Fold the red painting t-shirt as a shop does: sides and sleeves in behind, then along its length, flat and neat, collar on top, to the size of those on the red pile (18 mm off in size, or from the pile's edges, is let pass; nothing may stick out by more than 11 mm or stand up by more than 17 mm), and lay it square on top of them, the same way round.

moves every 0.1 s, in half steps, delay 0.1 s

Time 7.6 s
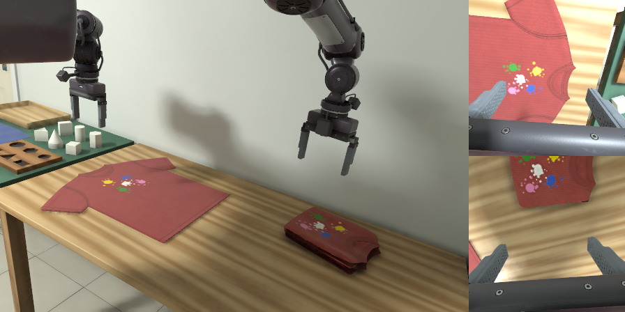C521 R563575447500600500575500434110e519479393 L392587514500600500413500549110e324490517

R496536499e499538510 L496538501e504538501
R496546499e500544512 L498548500e506542501
R498542500e499542510 L498546498e506542501
R498540498e499542508 L498540498e504540501
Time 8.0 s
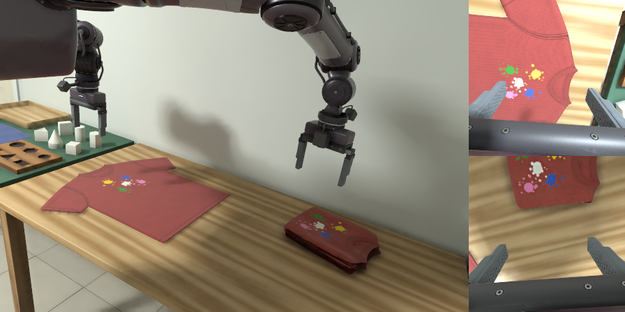C521 R563584447500600500575500434110e519486394 L392595514500600500413500549110e324498517

R496540499e499544508 L498540498e502544502
R495540497e499546508 L496542499e502546500
R496534499e499540508 L496536499e504540501
R498536498e499540508 L498538498e504540501
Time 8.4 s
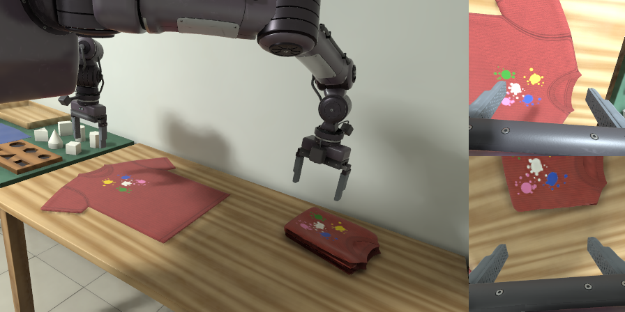C521 R563594447500600500575500434110e519496394 L392605514500600500413500549110e324507517

R498538500e499544508 L498540498e504542501
R498538498e499544508 L498540498e504542501
R496530499e499540506 L498532500e502540502
R496518499e501530506 L498520500e502528502
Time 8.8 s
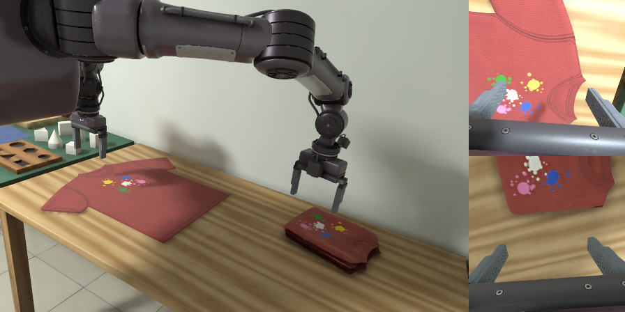C521 R563603447500600500575500434110e519505394 L392614514500600500413500549110e324516517

hold
hold
hold
hold
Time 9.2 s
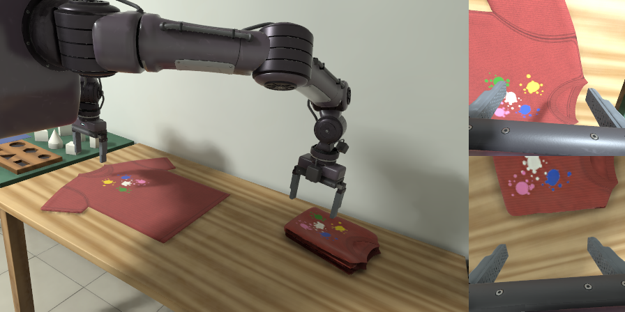C521 R563605447500600500575500434110e519509393 L392616514500600500413500549110e324520517

hold
R489498506500496500500 L499500504500504500500
R482498513500492500496 L499500510500506500496
R473500522500488500500 L500498516500508500500
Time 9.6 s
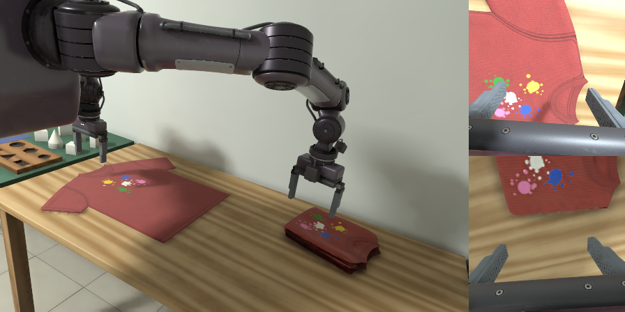C521 R562605448500600500576500436110e519509393 L393617515500600500414500551110e324520517

R467500527500486500493 L503498522500512500493
R460500534500482500500 L506500527500516500500
R455502539500480500500 L506500529500520500500
R448504544500476498496 L507500533502522498500
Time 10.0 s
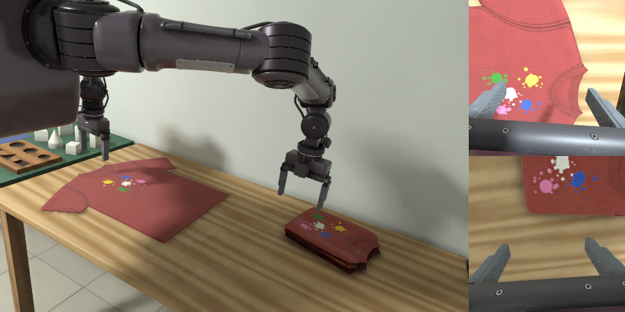C521 R555606455500600500584500445103e519508396 L394617520499600500420500559110e326519518

R444506546500472500491 L508502539502524498500
R442506549500470500500 L506502542500526500500
R443508551502470500495e494496541 L508502539500526500500
R444508548502470500500 L510504539500526500486
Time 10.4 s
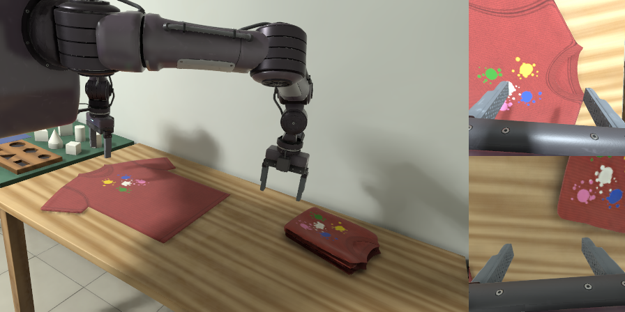C521 R543607466500600500594500465089e519509401 L396617529500600500433500574103e328519519

R446508546500470500495 L507506537500528500481
R448512544500468500500 L507506533502528500500
R450514543500468500496 L507506533502526500496
R451514541500470500500 L506508531500526500500
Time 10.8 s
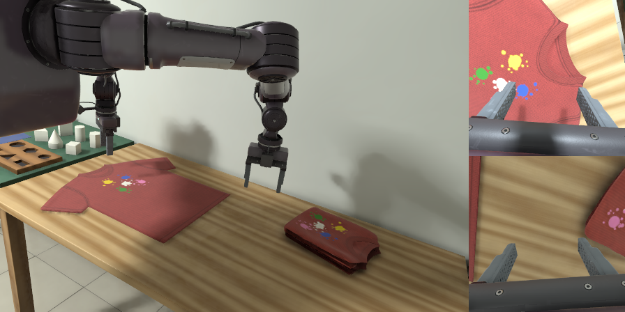C521 R532610477500600500599500488080e517509410 L398619537500600500450500586080e333518520

R455514539500470500495 L506508531500528500495
R457516536500470500500 L508510529500528500500
R456518534500468500495e481504551 L506512527502526500495
R460518534500468500500 L506512525502526500500
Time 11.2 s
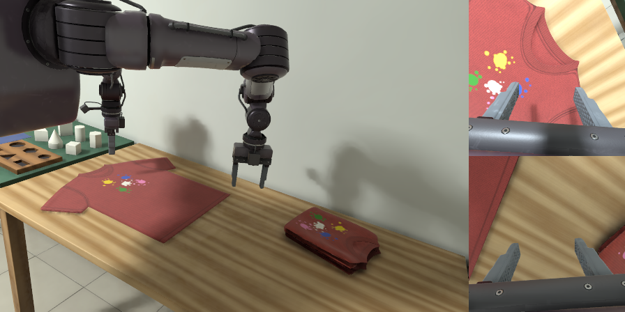C521 R522614486500600499599500512070e514510419 L400621545500600500469500595070e338518520

R462518534502470500496 L506512525500526500496
R464522529502470500500 L505514522500526500500
R465522527500470500495 L505514520502528500495e531502502
R467522527500470500500 L505514520502528500500e533502501
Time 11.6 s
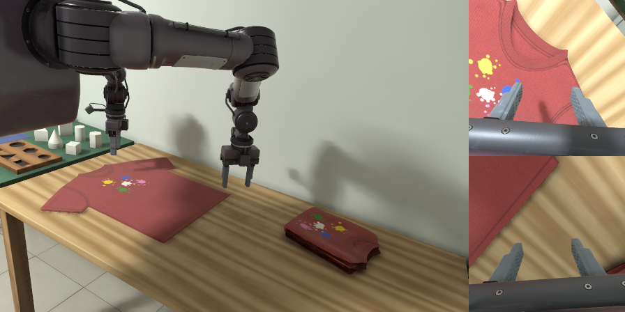C521 R514619494500600500593500536061e510512427 L402624550500600500490500599061e343519521

R469524525500468500495 L505516520500526500495e532506498
R473526522500468500500 L504518518500526498500e530508498
R473526522502470500495 L504518516500528500495
R474528518502470500500 L504518514500528500500
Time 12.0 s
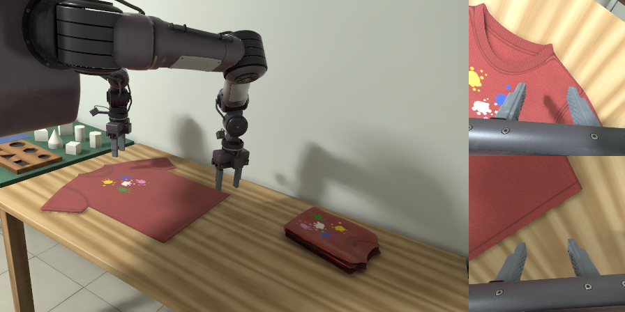C521 R507625500500600500582500557051e505514435 L403629555500600500511500599051e348519521

R478528517500470500496 L504520512502526500496
R480528515500470500500 L501522510502526500500
R482528513500472500497 L501522508500524500497
R485526510500474500500e474532518 L503518506500522500500
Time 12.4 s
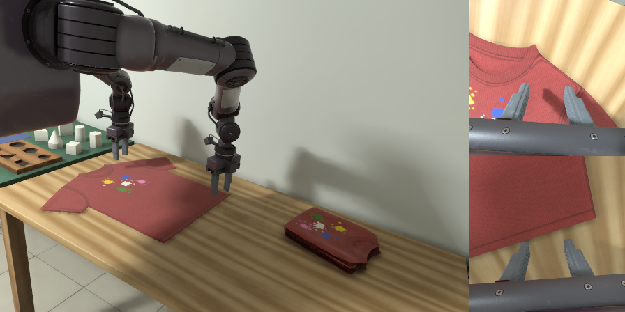C521 R503632504500600500566500575044e500518441 L404634558500600500531500595044e353521520

R489524508502478500497e478528517 L501516504500520500497
R490520503502482500500e480522517 L500514502502516500500
R492516503500484500500e479522511 L500512500502514500500
R494512501500488500500 L500508500500510500500
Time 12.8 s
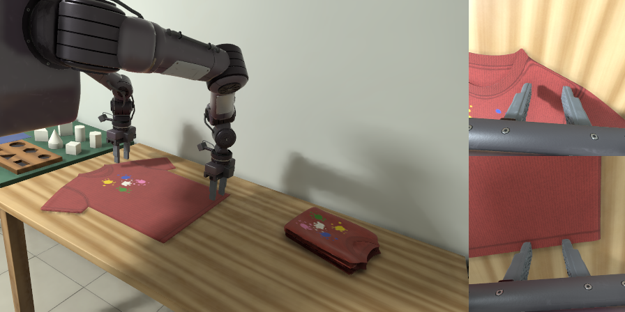C521 R500637506500600500553500585041e496523444 L404638559500600500545500590041e357524519

R496508499500492500500 L500506500500506500500
L498502498500504500500
R498500498
hold
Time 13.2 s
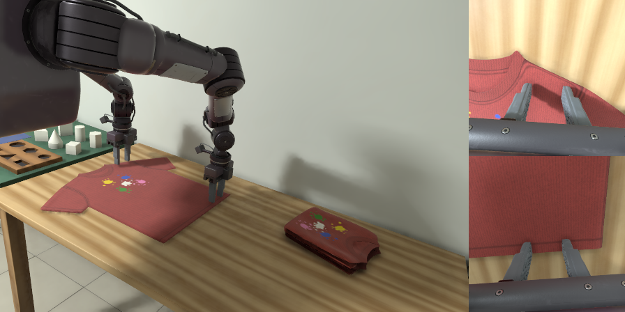C521 R500639506500600500549500587041e494525445 L405639560500600500549500587041e359525519

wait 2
L500498498
R501498496
hold
R501498494
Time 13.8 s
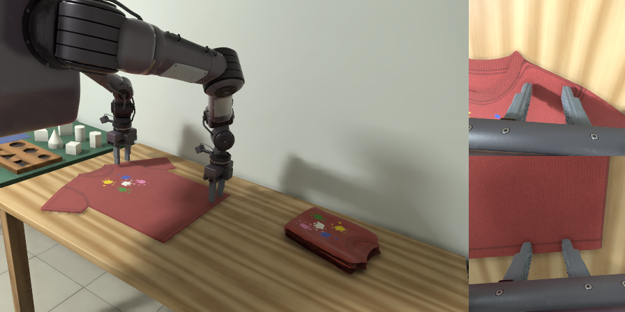C521 R500639506500600500549500587041e494525445 L405639560500600500549500587041e359525519

hold
hold
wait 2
R500502498 L497502496
R500504498 L497504496
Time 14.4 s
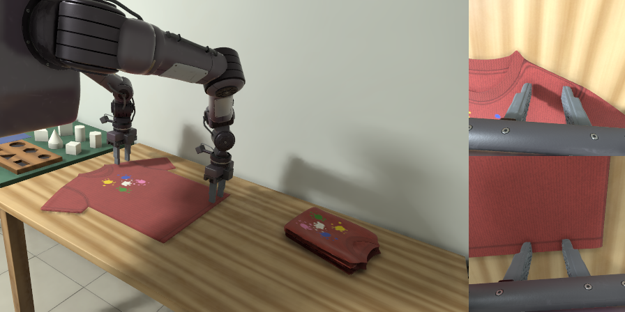C521 R500639506500600500549500587041e495525445 L405639560500600500549500587041e359525519

R497504496 L500504498
R497502496 L500502498
R499504496
R499504496 L497500496
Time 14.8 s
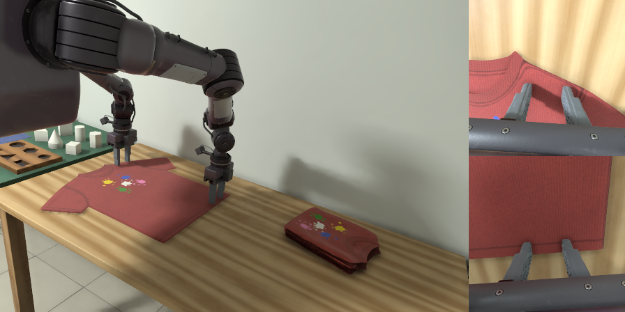C521 R500640506500600500549500587041e494526445 L405640560500600500549500587041e359526518

R499504496 L497502496
R498504498500500500497
R498504498 L500500498
R499504496 L500500498
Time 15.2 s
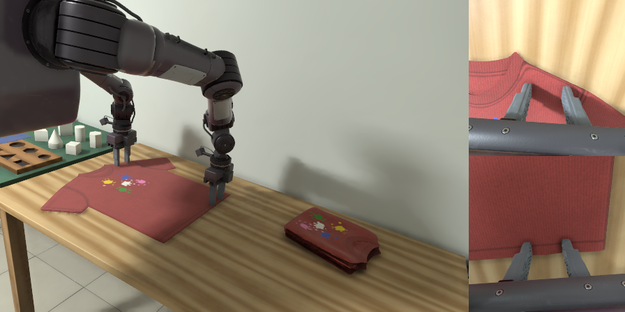C521 R500642506500600500549500587041e493527446 L405641560500600500549500587041e360526518

L499502496
L499502496
R499504496 L500504498
L500504498500500500497
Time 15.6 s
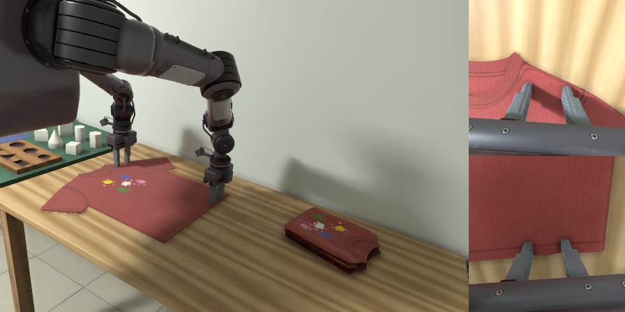C521 R500642506500600500549500587038e493527446 L405642560500600500549500587041e360527518

L498504498
L498506498
L500504498502500500509
R499506496500500500496 L498504498502500500492
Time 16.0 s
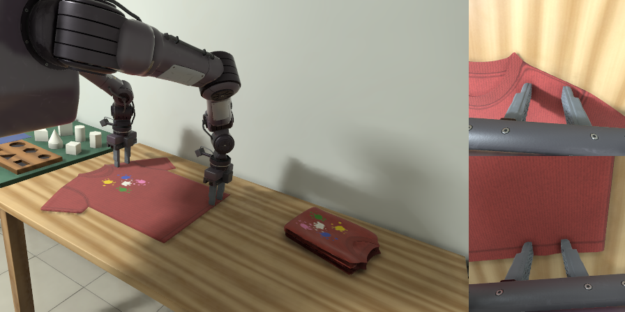C521 R500642506500600500549500587038e493528446 L405642560500600500549500587041e361527518

hold
R499504496 L498502498
hold
hold
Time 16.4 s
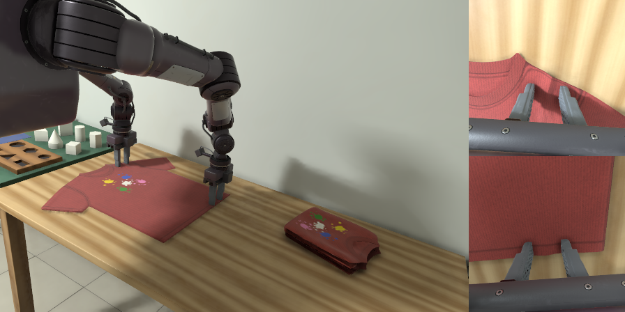C521 R500642506500600500549500587039e493528446 L405642560500600500549500587033e360527518

hold
R499504494500500500494 L497504496500500500496
hold
L498502498
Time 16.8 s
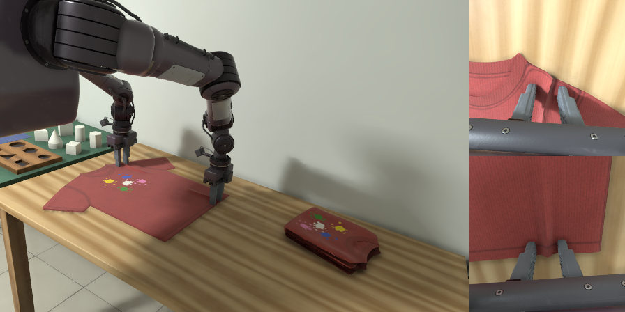C521 R500642506500600500549500587029e493527446 L405642560500600500549500587030e360527518

hold
R499504496500500500495 L498502498500500500494
hold
hold
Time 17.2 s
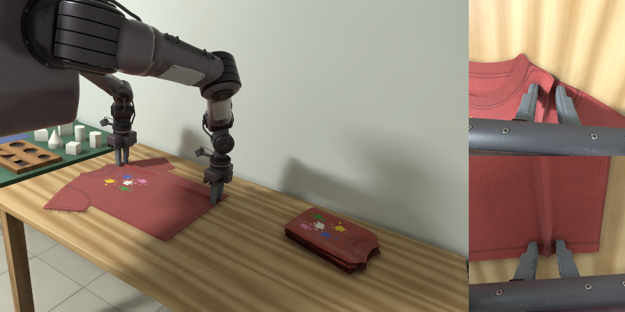C521 R500642506500600500549500587025e493527446 L405642560500600500549500587024e360527518

hold
R499502496500500500494 L497502496502500500495
hold
R499504496
L498504498
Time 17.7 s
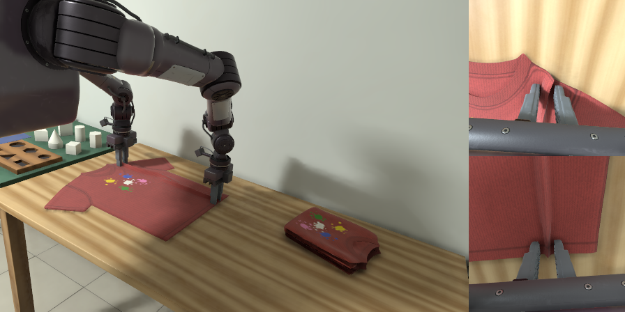C521 R500642506500600500549500587019e493527446 L405642560501600500549499587019e360527518

R499504496500500500495 L500504498500498500495
hold
L497504496
hold
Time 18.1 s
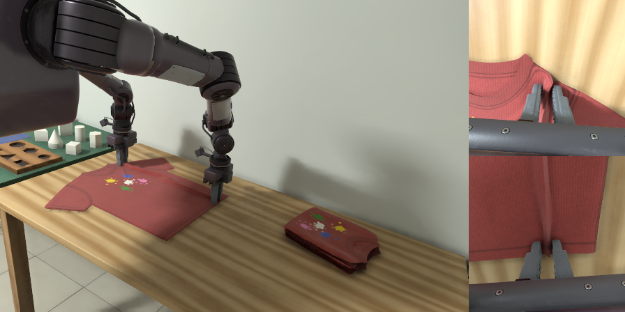C521 R500642506500600500549500587015e493527446 L405642560501600500549499587015e360527518

R499506496500500500495 L497504496500500502495
hold
R499504496 L497504496500500500500
hold
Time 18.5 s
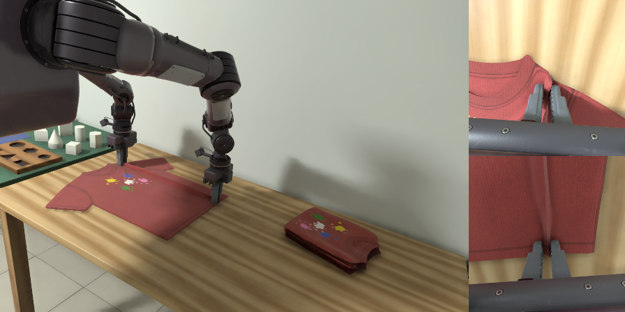C521 R500642507500600500549500587011e493528446 L405642560500600500549500587010e361527518

R499504496500500500496 L498504498500500500497
L498504498500500500497
L497504496
hold
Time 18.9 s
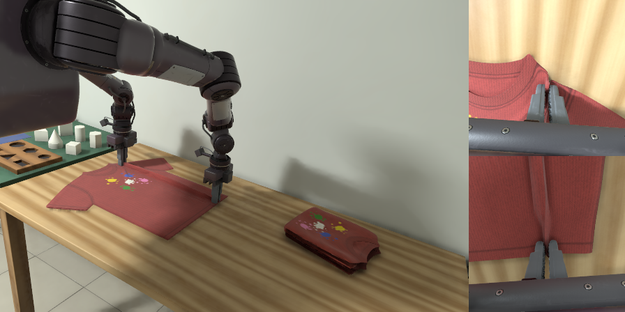C521 R500642507500600500549499587006e493527446 L405642560500600500549500587006e360527518

L497506496
hold
hold
R499506494
hold
hold
R499504496
hold
hold
hold
R499506494
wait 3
R499504494
hold
hold
R499506496
hold
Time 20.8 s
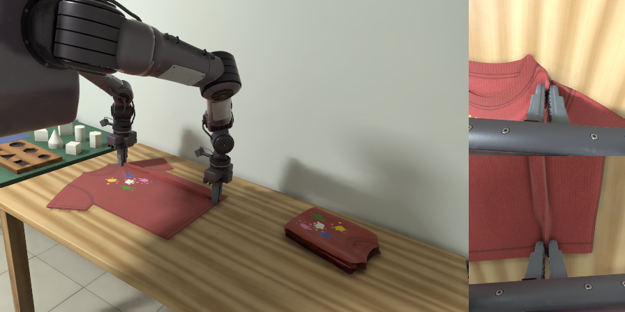C521 R500642506500600501549499587006e493527446 L405642560500600500549500587006e360527518

hold
hold
R499504494
hold
hold
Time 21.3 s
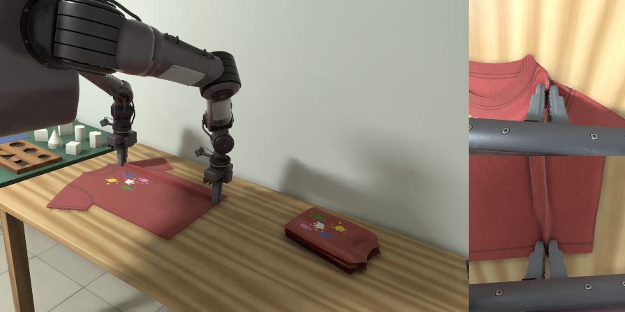C521 R500642506500600500549499587006e493527446 L405642560500600500549500587006e360527518

hold
R499506496
hold
hold
R499504496
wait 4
R499506496
hold
R499504496
hold
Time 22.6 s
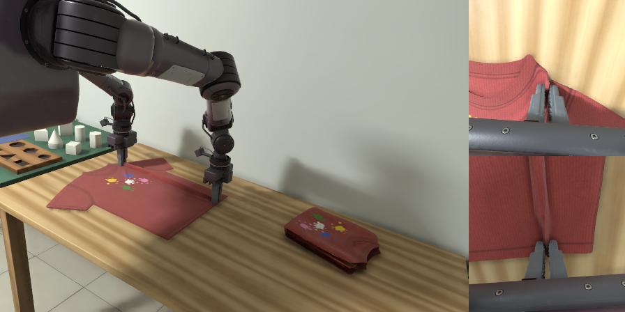C521 R500642506500600500549500587006e493528446 L405642560500600500549500587006e360527518

hold
hold
hold
hold
hold
hold
hold
R499506496
hold
R499504496
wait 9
R501500496 L497498496
R501492496 L498492498
R501480496 L498482498502500500495
R501470496502500498500 L498468498
R499462496504500497500 L498460498502500498500
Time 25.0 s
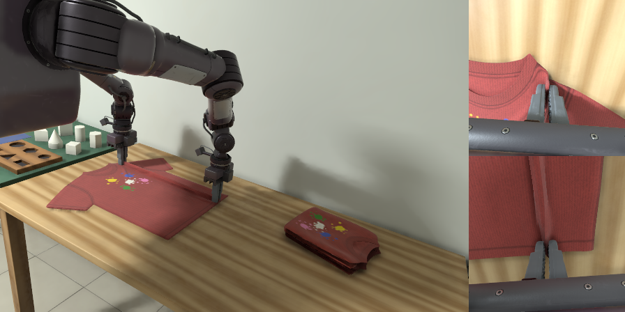C521 R500640507500600500549500587005e494526445 L405641560500600501549499587005e359526518

R501458496 L498458498502500498500
R500458498502500500500 L498458498502500500500
R500460500502500500500 L498460500504500499500
R502460498502500498500 L498460498
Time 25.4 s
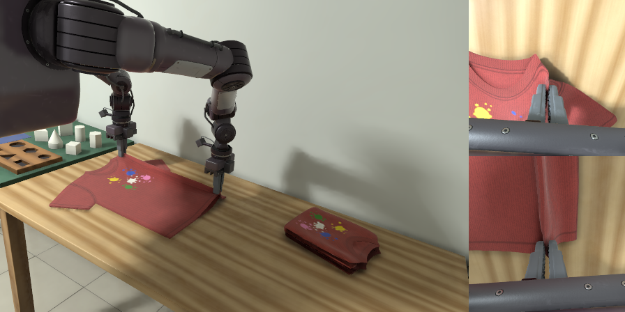C521 R500632507501600502549497587005e499520442 L405632560501600502549497587004e354520520

R502460498502500498500 L500458500502500500500
R502458498502500500500 L500458500502500500500
R502458498502500500500 L498458498502500498500
R500458498 L498458498502500498500
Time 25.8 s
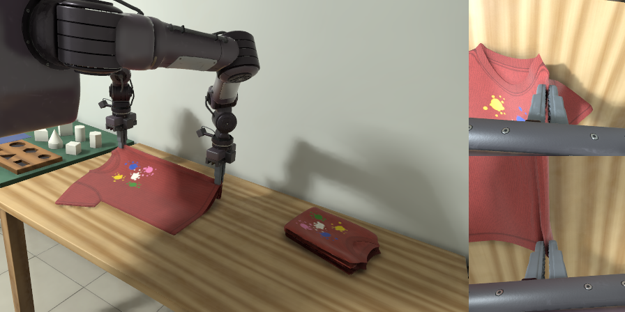C521 R501623507502600504549496587005e502515439 L405623561502600504549495587004e350515521

R500460498502500498500 L498460498502500500500
R500460498504500497500e503474495 L500458500504500499500e498474502
R502460498 L500460500
R502462498502500500500 L500462500
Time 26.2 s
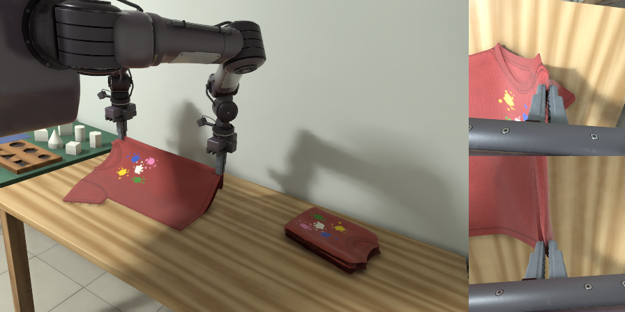C521 R501614507504600506549493587005e504509437 L405614561503600506549493587004e346509521

R500470498 L498468498502500500500
R502476498 L498476498
R500482498 L498484498
R500490498
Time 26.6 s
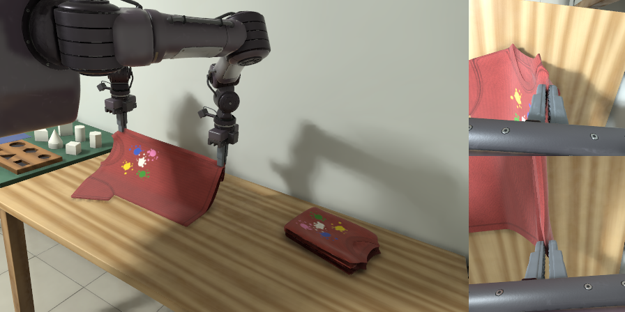C521 R502607507504600507549492587005e505505435 L405607561504600507549492587004e344505521

R500496498502500498500 L500496498
L500498498
hold
hold
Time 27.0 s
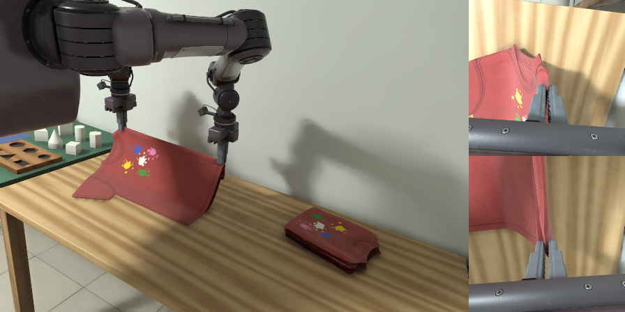C521 R502606507504600507549491587005e505504434 L405606561504600507549492587004e344505521

hold
L497498496
L497496496
L497496496
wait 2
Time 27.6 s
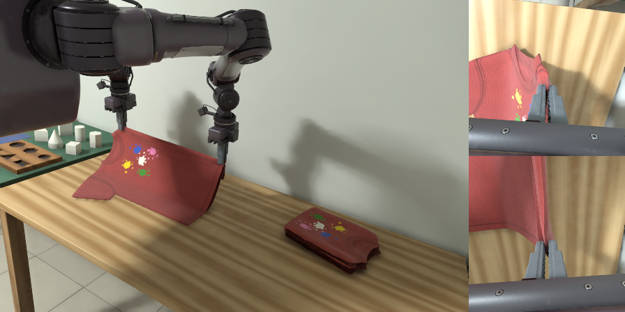C521 R502606507504600507548491587005e505504434 L405606561504600507549492587004e344505521

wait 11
R500494498 L500492498
R500488498 L500486500502500498500
R500480498 L500480500
R500474500 L498476500
